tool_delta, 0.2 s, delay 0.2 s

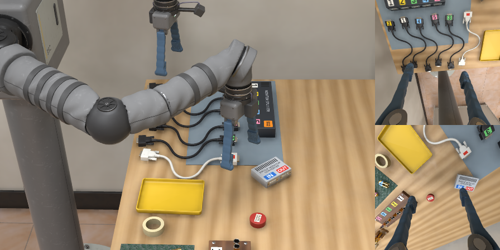R 98 970 1223, 4 100 -8, 57 4 82, 116. L -84 887 1546, 0 100 0, -31 0 -95, 124. Camera 1126, -2 59 81, 100 4 0

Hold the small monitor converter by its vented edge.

R503595559501490530500 L500500500500500500500
